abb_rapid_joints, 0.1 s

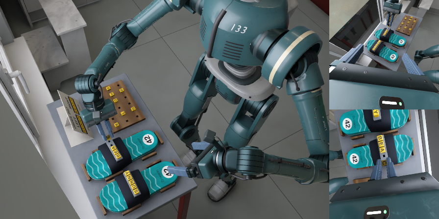R joints 42 24 -40 84 -117 85 -46, 521 -99 111, 7 46 -88, 99 -16 0, 14. L joints 23 52 -8 119 93 -77 131, 439 200 294, 31 -72 -62, -95 -19 -26, 110. Torso joints 466. Base. Camera 772 495 1179, -37 -43 -83, -77 64 1
T_ROB_R: MoveAbsJ [41.7,24.5,-39.6,84.1,-116.6,84.9,-46.0], vmax, fine, tool0;
T_ROB_R: g_MoveTo 14.3;
T_ROB_L: MoveAbsJ [23.2,52.3,-8.0,118.5,92.6,-76.9,131.0], vmax, fine, tool0;
T_ROB_L: g_MoveTo 110.0;
Set_torso [465.9];
Set_base [0.0,0.0,0.0];

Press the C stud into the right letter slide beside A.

T_ROB_R: MoveAbsJ [41.5,24.5,-39.6,84.2,-116.8,84.6,-45.9], vmax, fine, tool0;
T_ROB_R: g_MoveTo 0.3;
